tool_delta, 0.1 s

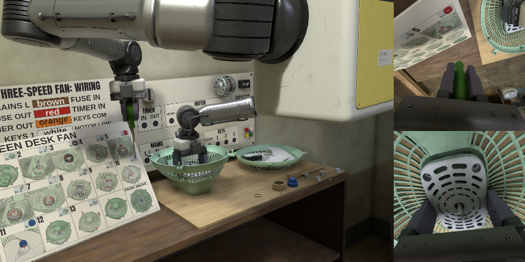R -42 343 1069, -1 100 1, 84 0 55, 87. L -198 137 937, 0 100 0, 100 0 8, 19. Base. Camera 431, -1 20 98, 100 6 0

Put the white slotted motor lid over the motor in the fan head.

R499500499501500500494 L500500500500500500492
